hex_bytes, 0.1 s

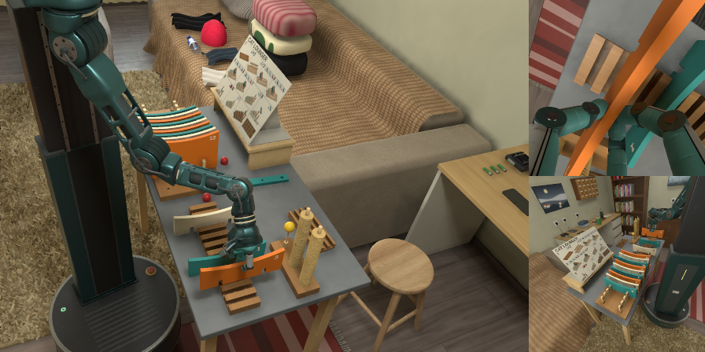R 61 1101 852, 1 100 0, -37 1 93, 5, tips 0 -19 153, 6 4 148, -6 3 151. Base. Camera 2014, 8 66 75, 99 -11 0

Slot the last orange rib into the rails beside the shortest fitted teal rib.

7D881275580180B808F19800800800800800800800800800800800800
